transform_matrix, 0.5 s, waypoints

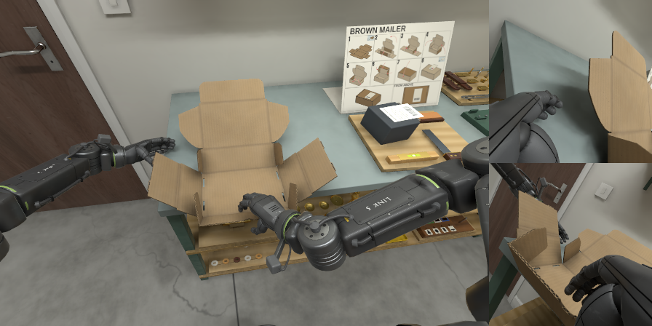R 382 -54 48, 25 34 -91, 85 36 37, 44, tips 13 11 105, 17 67 106, 3 67 105, -10 67 102, -22 68 93. L 618 155 55, -27 -93 -26, -95 21 22, 81, tips 12 27 93, 18 -105 94, 3 -106 95, -11 -106 92, -25 -101 75. Base. Head -8 49. Camera 131 -10 543, 65 -9 -75, -13 -99 0
right matrix: -0.457 0.853 0.253 0.382 0.868 0.365 0.337 -0.054 0.195 0.374 -0.907 0.048; gripper: 0.044; thumb: 0.013 0.011 0.105; index: 0.017 0.067 0.106; middle: 0.003 0.067 0.105; ring: -0.010 0.067 0.102; little: -0.022 0.068 0.093
left matrix: 0.151 -0.951 -0.268 0.618 -0.310 0.212 -0.927 0.155 0.939 0.223 -0.263 0.055; gripper: 0.081; thumb: 0.012 0.027 0.093; index: 0.018 -0.105 0.094; middle: 0.003 -0.106 0.095; ring: -0.011 -0.106 0.092; little: -0.025 -0.101 0.075
base: 0.000 0.000 0.000
head: -0.134 0.850

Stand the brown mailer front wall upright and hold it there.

right matrix: -0.420 0.833 0.359 0.395 0.894 0.311 0.322 -0.054 0.157 0.457 -0.876 0.033; gripper: 0.020; thumb: 0.014 0.028 0.102; index: 0.017 0.055 0.104; middle: 0.003 0.059 0.104; ring: -0.010 0.062 0.102; little: -0.023 0.063 0.092
left matrix: 0.151 -0.951 -0.268 0.618 -0.309 0.212 -0.927 0.156 0.939 0.223 -0.262 0.055; thumb: 0.013 0.027 0.093; middle: 0.003 -0.105 0.094; little: -0.025 -0.102 0.074
